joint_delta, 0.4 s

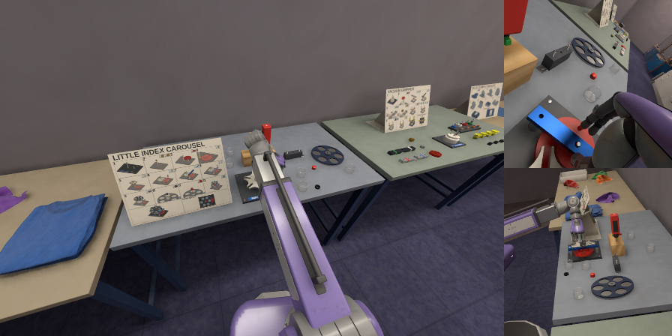R joints -11 103 94 -35 -100 82, 636 12 79, -1 4 -100, 21 -98 -4, 35, tips 15 23 122, 24 73 123, 6 72 123, -9 31 76, -18 32 67. Torso joints 507. Base. Camera 39 165 644, 74 -6 -67, -8 -100 0

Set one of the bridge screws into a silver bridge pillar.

R501506502499497494498t500502500i500498500m500499500r500501502l500500504 B500500500
